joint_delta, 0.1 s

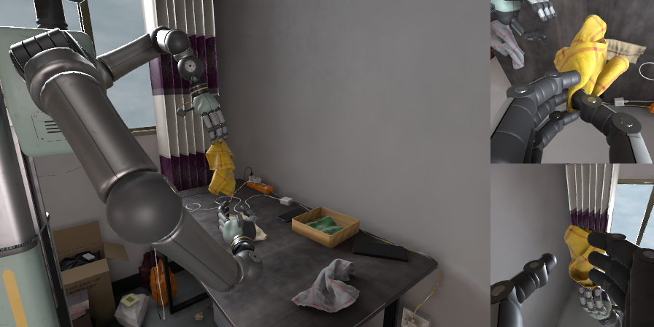R joints 25 53 -81 80 34 60 -31, 461 -150 916, 30 93 21, -95 31 0, 34, tips 0 -27 145, 23 25 146, 0 25 146, -23 25 146. L joints 119 13 -101 117 -69 6 105, 460 -42 1133, 27 -15 -95, 3 99 -14, 0, tips 0 7 145, 23 -1 145, 0 -9 148, -23 3 145. Torso joints 811. Base. Camera 147 -872 1255, 43 87 -23, 89 -45 -4

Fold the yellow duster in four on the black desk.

R488497506503510494498497t500502499i500499500m500499500r500500500 Lt500491496i500500500m500511496r500500500 B500500500
